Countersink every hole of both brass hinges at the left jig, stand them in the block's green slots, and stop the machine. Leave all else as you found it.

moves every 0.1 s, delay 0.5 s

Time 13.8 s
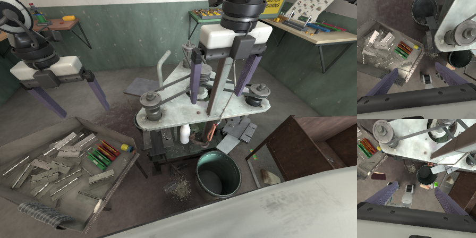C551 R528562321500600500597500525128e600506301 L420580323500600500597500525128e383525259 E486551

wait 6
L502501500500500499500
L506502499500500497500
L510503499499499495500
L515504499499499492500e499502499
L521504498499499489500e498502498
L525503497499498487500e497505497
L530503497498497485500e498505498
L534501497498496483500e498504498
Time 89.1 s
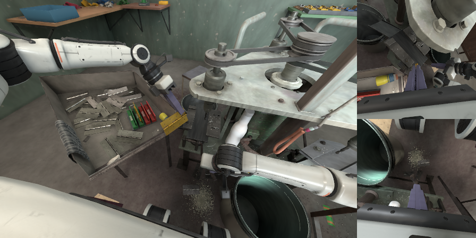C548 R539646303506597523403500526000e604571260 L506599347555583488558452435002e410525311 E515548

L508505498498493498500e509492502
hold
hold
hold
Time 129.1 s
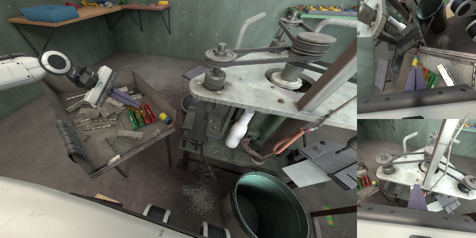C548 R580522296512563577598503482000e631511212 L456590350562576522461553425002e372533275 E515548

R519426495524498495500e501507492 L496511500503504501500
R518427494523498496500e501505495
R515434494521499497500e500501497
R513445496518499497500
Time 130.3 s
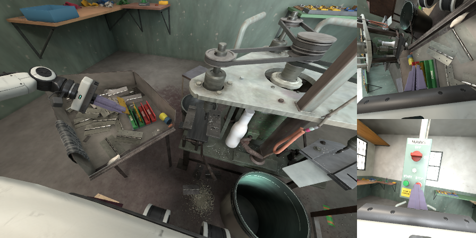C548 R599445291509483598600500491000e632515201 L440598351574566512441573467002e370536272 E515548

hold
hold
hold
hold
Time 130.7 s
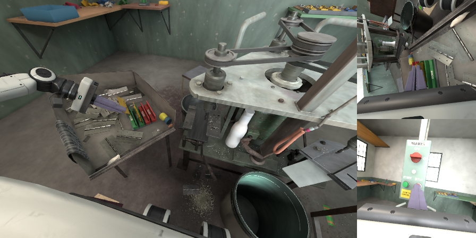C548 R599445291509483598600500491000e632516201 L440598351575565512441574467002e370536272 E515548

hold
hold
hold
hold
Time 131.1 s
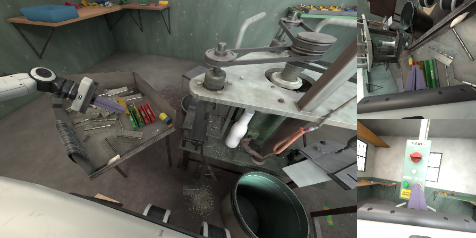C548 R599445291509483598600500491000e632516201 L440598351575565512441574467002e370536272 E515548

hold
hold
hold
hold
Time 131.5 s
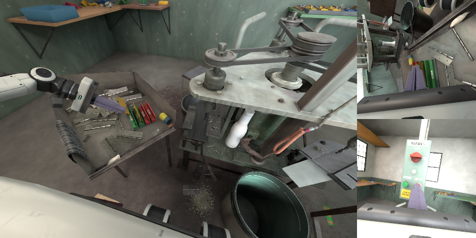C548 R599445291509483598600500491000e632516201 L440598351575565512441574467002e370536272 E515548

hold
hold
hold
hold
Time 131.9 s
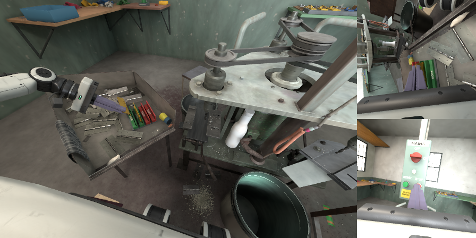C548 R599445291509483598600500491000e632516201 L440598351575565512441574467002e370536272 E515548

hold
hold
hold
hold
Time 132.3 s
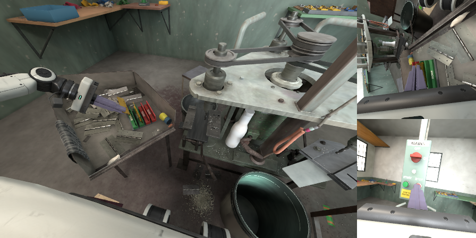C548 R599445291509483598600500491000e632516201 L440598351575565512441574467002e370536272 E515548

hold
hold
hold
L500505501500501500500
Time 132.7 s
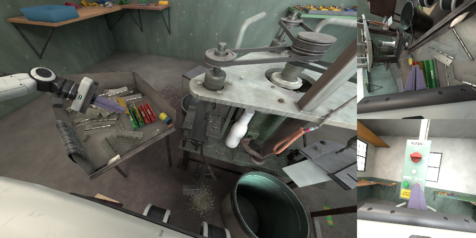C548 R599445291509483598600500491000e632516201 L440598351575565512441574467002e370536272 E515548

L500512501
L501519500
L502522501
L504519502
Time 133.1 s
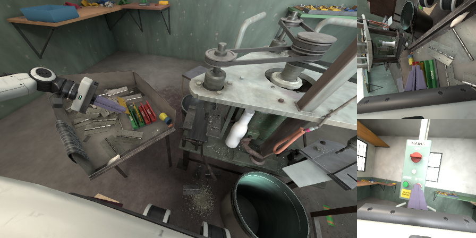C548 R599445291509483598600500491000e632516201 L440598351575565512441574467002e370536272 E515548

L505514503
L503510502
L502509501
L501509501500500501500
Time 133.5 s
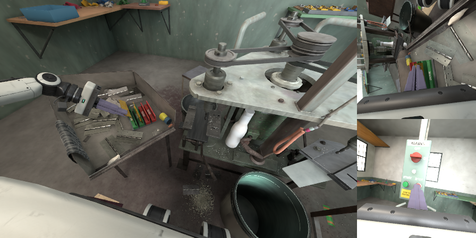C548 R599445291509483598600500491000e632516201 L440605351575565511441574467002e371536274 E515548

L501509501499500503500
L502508500498500505500
L502506500496500508500
L503502501491500515500
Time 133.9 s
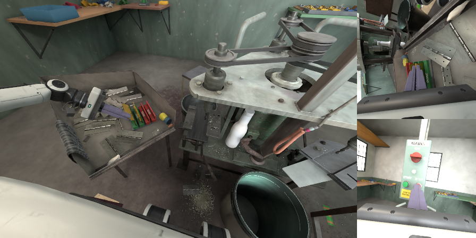C548 R599445291509483598600500491000e632516201 L442611352575565511441574467002e373538277 E515548

L504501502487500523500
L505500502485500528500
L505499503484500529500
L505500503485500528500e547482545
